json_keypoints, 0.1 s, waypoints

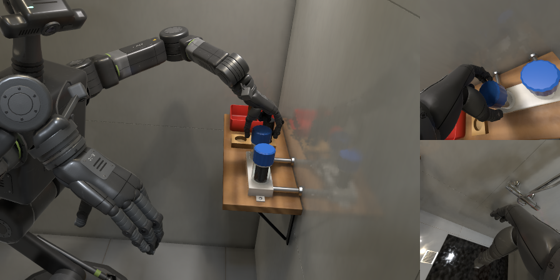R 400 -339 275, 0 0 -100, 100 0 0, 96, tips 15 -12 123, 21 106 124, 4 106 125, -13 107 122, -28 104 102. L 585 277 122, 0 -1 -100, -94 -35 0, 69, tips 15 -4 124, 24 -88 125, 6 -88 125, -10 -41 65, -22 -39 59. Base. Camera 592 -729 688, -14 85 -52, 98 19 6
{"right": {"points": [400.7, -339.4, 395.4, 342.4, -339.3, 275.5, 458.4, -339.4, 275.3], "thumb": [14.9, -12.0, 123.1], "index": [21.1, 105.6, 124.2], "middle": [3.9, 106.3, 125.3], "ring": [-12.5, 106.7, 121.6], "little": [-28.1, 104.4, 102.2]}, "left": {"points": [585.2, 277.8, 242.4, 543.3, 261.6, 122.6, 626.7, 292.7, 122.3], "thumb": [15.2, -4.2, 124.5], "index": [23.7, -88.3, 125.4], "middle": [5.8, -88.3, 125.4], "ring": [-9.9, -40.7, 65.3], "little": [-21.5, -39.3, 59.5]}, "base": [0.0, 0.0, 0.000]}

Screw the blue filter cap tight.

{"right": {"points": [400.7, -340.1, 395.1, 342.6, -340.0, 275.2, 458.6, -340.1, 275.1]}, "left": {"points": [585.9, 278.1, 242.3, 555.6, 244.8, 122.5, 616.1, 310.1, 122.0], "thumb": [15.5, -5.1, 124.4], "index": [24.2, -88.2, 125.4], "middle": [5.8, -87.8, 125.5], "ring": [-10.0, -41.2, 64.3], "little": [-21.3, -39.5, 59.2]}, "base": [-0.2, -0.9, -0.001]}
